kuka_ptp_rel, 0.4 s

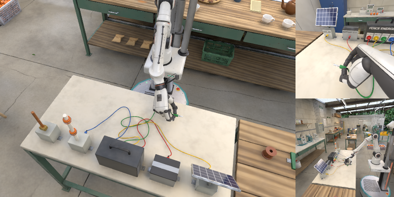R joints -7 9 129 -81 -24 126, 590 204 906, 0 59 -81, 99 -8 -6, 0, tips 25 50 154, 26 79 157, 9 64 89, -15 61 79, -31 60 72. Torso joints 459. Base. Camera 1320 202 1985, -60 -14 -79, -26 97 3

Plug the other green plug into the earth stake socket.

PTP_REL {A1 12.43, A2 0.30, A3 0.99, A4 5.48, A5 -7.00, A6 3.56}
SET_thumb({thumb_x 0.4, thumb_y 3.3, thumb_z -2.3})
SET_index({index_x 1.4, index_y -3.2, index_z -2.2})
